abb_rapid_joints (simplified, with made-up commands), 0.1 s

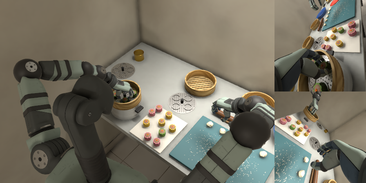R joints 142 21 -9 91 -41 -32 -54, 550 -220 161, 7 12 -99, 50 86 14, 34, tips 13 16 105, 18 63 105, 4 63 105, -11 62 102. L joints 140 42 25 106 15 -20 -72, 515 203 109, -1 0 -100, -63 78 0, 22, tips 13 -20 105, 20 -55 105, 6 -55 104, -8 -35 49. Torso joints 629. Base. Camera -178 -291 1022, 60 36 -72, 46 -89 -7
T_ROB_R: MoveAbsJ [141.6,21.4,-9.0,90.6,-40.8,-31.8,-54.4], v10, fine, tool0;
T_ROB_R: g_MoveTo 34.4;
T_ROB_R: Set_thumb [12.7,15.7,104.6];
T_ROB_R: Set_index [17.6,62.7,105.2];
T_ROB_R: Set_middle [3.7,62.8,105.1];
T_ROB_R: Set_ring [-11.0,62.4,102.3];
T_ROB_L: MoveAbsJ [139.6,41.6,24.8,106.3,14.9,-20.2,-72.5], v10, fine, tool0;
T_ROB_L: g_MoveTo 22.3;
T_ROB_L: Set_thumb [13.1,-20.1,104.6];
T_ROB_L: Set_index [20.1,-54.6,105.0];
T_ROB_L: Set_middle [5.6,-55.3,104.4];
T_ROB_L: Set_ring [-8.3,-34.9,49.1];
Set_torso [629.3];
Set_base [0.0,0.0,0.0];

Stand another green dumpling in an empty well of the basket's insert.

T_ROB_R: MoveAbsJ [141.7,21.4,-9.0,90.7,-40.8,-31.8,-54.5], v10, fine, tool0;
T_ROB_R: g_MoveTo 33.9;
T_ROB_R: Set_thumb [12.6,15.7,104.5];
T_ROB_R: Set_index [17.3,62.5,105.0];
T_ROB_R: Set_middle [3.7,62.1,105.0];
T_ROB_R: Set_ring [-11.0,62.6,102.3];
T_ROB_L: MoveAbsJ [140.2,41.7,24.7,106.5,15.2,-20.5,-72.3], v30, fine, tool0;
T_ROB_L: g_MoveTo 7.7;
T_ROB_L: Set_thumb [13.9,-25.6,103.8];
T_ROB_L: Set_index [19.3,-53.1,104.4];
T_ROB_L: Set_middle [5.6,-53.5,103.9];
T_ROB_L: Set_ring [-8.3,-34.9,49.0];
